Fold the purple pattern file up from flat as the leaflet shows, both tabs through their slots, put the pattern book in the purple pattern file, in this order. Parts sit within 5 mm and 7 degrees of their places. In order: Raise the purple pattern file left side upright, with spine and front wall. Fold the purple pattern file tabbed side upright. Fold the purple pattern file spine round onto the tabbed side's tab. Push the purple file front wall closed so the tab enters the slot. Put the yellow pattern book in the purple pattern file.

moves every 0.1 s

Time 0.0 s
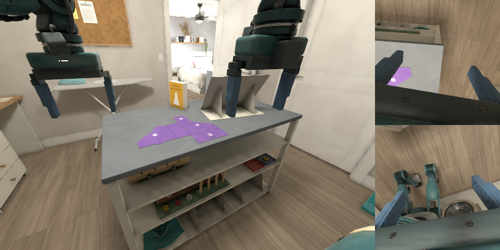C527 R535527319501600500595500533110e597489280 L438533329500600499406500467110e415492260 E481527

hold
R500498500 L500498500
R500494500e500494500 L500494500e500494500
R500488500e500487500 L500488500e500487500
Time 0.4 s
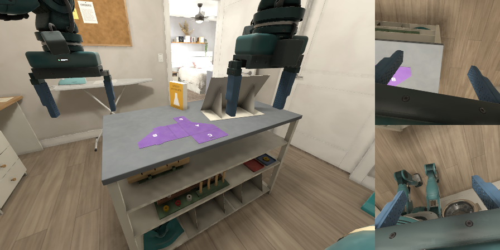C527 R535527319501600500595500533110e597489280 L437532329500600499406500467110e415492260 E481527

R500483500e500482500 L500483500e500482500
R500478500e500480500 L500478500e501480500
R500474500e498478499 L500474500e502479501
R500476500e499479499 L501476500e501480500
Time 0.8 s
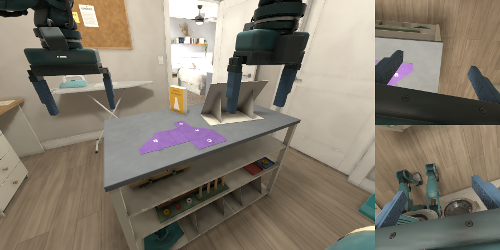C527 R535525319501600500594499533110e597490280 L438531329500600499406500467110e415492260 E481527

R500480500e500480500 L500480500e500480500
R500481500e501480500 L500481500e500480500
R500480500e500480500 L500480500e500480500
R500481500e500481500 L500481500e499480500
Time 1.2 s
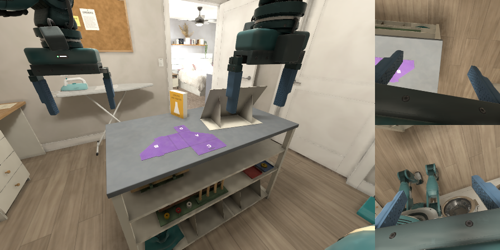C527 R536525319501600500595500533110e597490280 L438531329500600499406500467110e415493260 E481527

R500481500e500480500 L500481500e500480500
R500480500e500480500 L500480500e500480500
R500479500e500480500 L500479500e500480500
R500480500e500480500 L500480500e500480500
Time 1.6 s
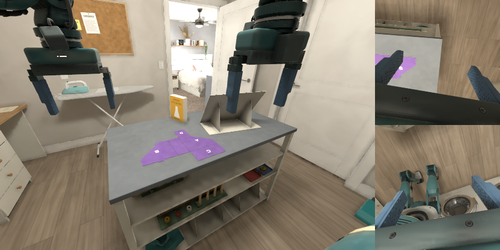C527 R536525319501600500595500533110e597490280 L438531329500600499406500467110e415493260 E481527

R500482500e500480500 L500481500e499480500
R500482500e500480500 L500481500e499480500
R500480500e500480500 L500480500e500480500
R500480500e500480500 L500481500e500480500
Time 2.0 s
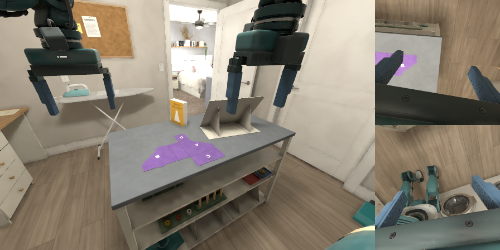C527 R536526319501600500595500533110e597490280 L438531329500600499406500467110e415493260 E481527

R500481500e500480501 L500482500e500480500
R500485500e502482501 L500485500e498481500
R500491500e502487501 L500490500e498486500
R500497500
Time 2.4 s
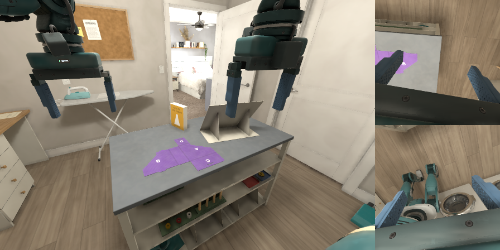C527 R535528319501600500595500533110e597490280 L438533329500600499406500467110e415492260 E481527

hold
hold
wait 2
B501499501
B503495502
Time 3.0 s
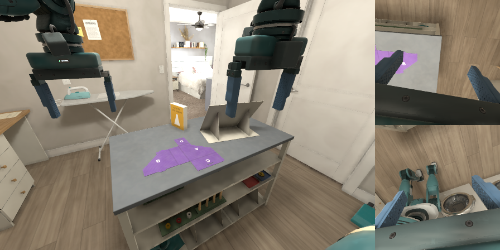C527 R535527319501600500594500533110e597489280 L438533329500600499406500467110e415492260 E481527

B506490503
B508485505
B511481507
B514477509
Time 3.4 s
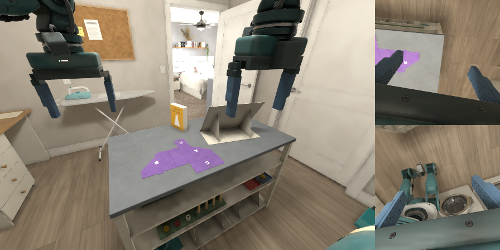C527 R535527319501600500595499533110e597489280 L438533329500600499406500467110e415492260 E481527

B516474510
B518471511
B519468512
B520466513
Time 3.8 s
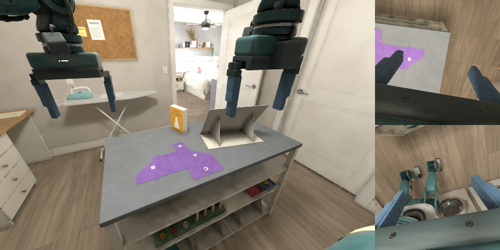C527 R535527319501600500595499533110e597489280 L438533329500600499406500467110e415492260 E481527

B521465514
B522464514
B522464514
B522464514
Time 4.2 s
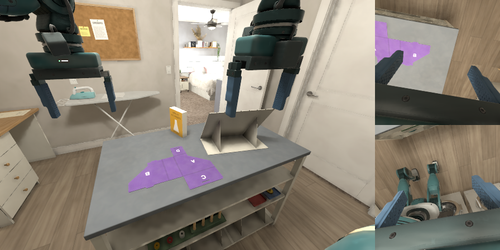C527 R535527319501600500595500533110e597489280 L438533329500600499406500467110e415492260 E481527

B521465514
B520467513
B518470511
B516473510
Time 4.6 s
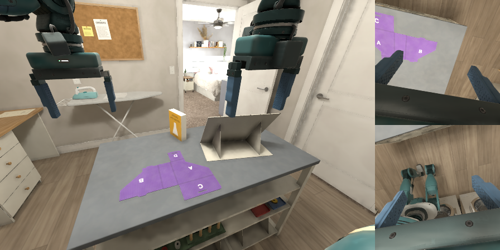C527 R535527319501600500595500533110e597489280 L438533329500600499406500467110e414492260 E481527

B514477509
B512480508
B509484506
B507488504
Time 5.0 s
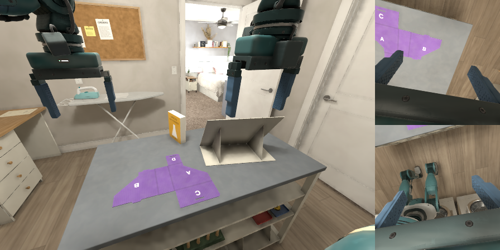C527 R535527319501600500595500533110e598489281 L438533329500600499406500467110e415492260 E481527

B504494503
hold
hold
hold
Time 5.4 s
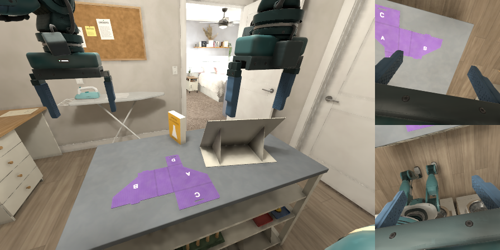C527 R535527319501600500595500533110e597489280 L438533329500600499406500467110e415492260 E481527

hold
hold
hold
hold
E504504
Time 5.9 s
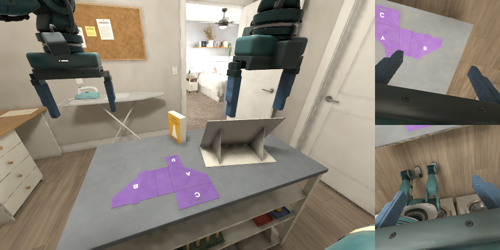C527 R535527319501600500595500533110e597489280 L438533329500600499406500467110e415492260 E481527

E524520
E552543
E575562
E578565
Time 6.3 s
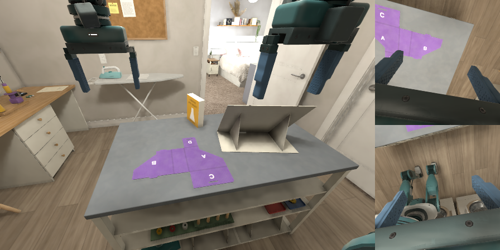C535 R551524312500600500599500516110e605486263 L457529340500600499401500484110e422488275 E491535

E558548
hold
hold
hold
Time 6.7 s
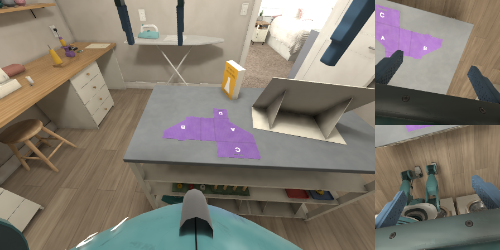C545 R567520302500600500600500496110e610482243 L480526348500600499400500504110e433485292 E503544

hold
hold
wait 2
Re496496496
Re490490491
